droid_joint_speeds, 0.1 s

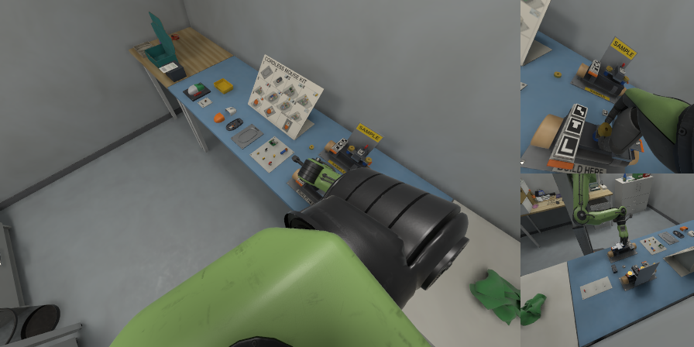R joints -29 41 119 -100 112, 250 -428 134, 0 -2 -100, -8 -100 2, 14, tips 14 27 124, 15 69 126, 7 45 70, -10 42 62. Torso joints 872. Base. Camera 105 -36 809, 40 -26 -88, -54 -84 0

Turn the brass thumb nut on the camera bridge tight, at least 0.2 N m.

[0.00, 0.00, 0.00, 0.00, 0.00, 0.86, -0.055, 0.022, -0.003, 0.060, -0.015, -0.001, 0.000, 0.000, 0.000, 0.000, 0.000, 0.000, 0.000, 0.000, 0.000, 0.00]
